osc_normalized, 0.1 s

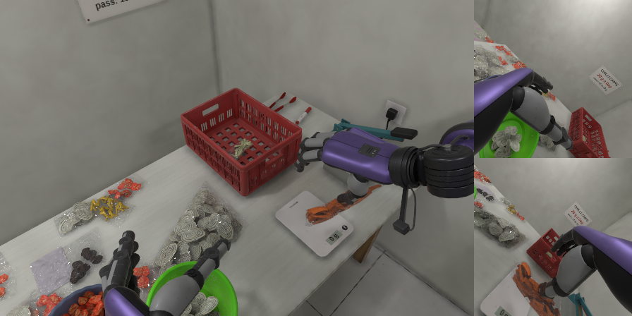R 701 -276 243, 38 -9 -92, 92 18 36, 119, tips 26 11 217, 37 155 219, 7 156 219, -22 156 213, -48 159 190. L 730 179 371, 62 -74 -29, -74 -66 11, 168, tips 26 19 216, 37 -182 218, 7 -183 219, -22 -184 213, -49 -181 180. Camera 385 263 937, 56 -42 -71, -64 -77 -4

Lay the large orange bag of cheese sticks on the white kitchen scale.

[0.000, 0.000, 0.000, 0.000, 0.000, 0.000, -0.40, 0.000, 0.000, 0.000, 0.000, 0.000, 0.000, 0.000, 0.000, 0.000, 0.000, 0.000, 0.000, 0.000, 0.000, 0.000, 0.000, 0.000, 0.000, 0.000, 0.000, 0.000, -1.00, 0.000, 0.000, 0.000, 0.000, 0.000, 0.000, 0.000, 0.000, 0.000, 0.000, 0.000, 0.000, 0.000, 0.000, 0.000]
